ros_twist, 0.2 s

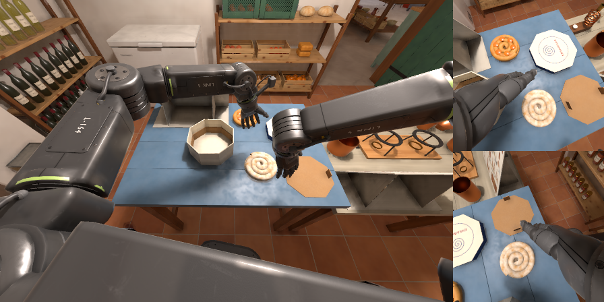R 440 -103 197, 68 24 -70, -43 -64 -64, 32, tips 57 74 73, 28 114 88, 5 122 92, -18 115 88, -40 97 77. L 534 -39 198, -46 -54 -70, -76 -17 63, 32, tips 58 -74 73, 28 -114 88, 5 -122 92, -18 -115 88, -39 -97 77. Base. Camera 123 14 599, 58 11 -81, 18 -98 0

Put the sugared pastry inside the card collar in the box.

right_twist: {linear: {x: 0.010, y: 0.001, z: -0.005}, angular: {x: 0.00, y: 0.00, z: 0.00}}
right_gripper: {position: 0.032}
right_thumb: {thumb_x: 0.000, thumb_y: 0.000, thumb_z: 0.000}
right_index: {index_x: 0.000, index_y: 0.000, index_z: 0.000}
right_middle: {middle_x: 0.000, middle_y: 0.000, middle_z: 0.000}
right_ring: {ring_x: 0.000, ring_y: 0.000, ring_z: 0.000}
right_little: {little_x: 0.000, little_y: 0.000, little_z: 0.000}
left_twist: {linear: {x: 0.010, y: 0.001, z: -0.006}, angular: {x: 0.00, y: 0.00, z: 0.00}}
left_gripper: {position: 0.032}
left_thumb: {thumb_x: 0.000, thumb_y: 0.000, thumb_z: 0.000}
left_index: {index_x: 0.000, index_y: 0.000, index_z: 0.000}
left_middle: {middle_x: 0.000, middle_y: 0.000, middle_z: 0.000}
left_ring: {ring_x: 0.000, ring_y: 0.000, ring_z: 0.000}
left_little: {little_x: 0.000, little_y: 0.000, little_z: 0.000}
cmd_vel: {linear: {x: -0.003, y: 0.001}, angular: {z: 0.00}}
